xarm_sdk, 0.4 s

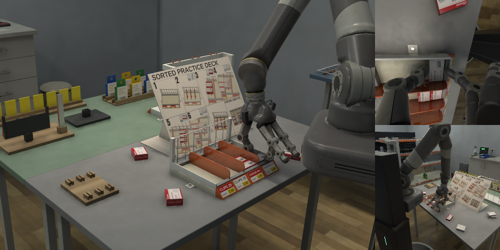R 335 -138 52, -17 8 -98, -91 36 19, 41, tips 0 -33 176, 30 121 161, 0 31 178, -30 122 160. Base. Camera 20 1178 680, 37 -85 -37, -91 -41 3
arm.set_servo_cartesian([335.2, -138.2, 52.2, 169.2, 0.4, -111.8])
arm.set_gripper_position(229)
arm.move_thumb(0.0, -33.1, 175.7)
arm.move_index(30.3, 120.7, 160.7)
arm.move_middle(0.0, 31.3, 178.3)
arm.move_ring(-30.3, 121.7, 159.8)
base.move(0.0, 0.0, 0.0)

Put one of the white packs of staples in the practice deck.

arm.set_servo_cartesian([330.7, -136.7, 52.7, 169.1, 0.5, -111.7])
arm.set_gripper_position(228)
arm.move_thumb(0.0, -33.0, 175.6)
arm.move_index(30.3, 124.7, 157.0)
arm.move_middle(0.0, 31.4, 178.2)
arm.move_ring(-30.3, 124.6, 157.6)
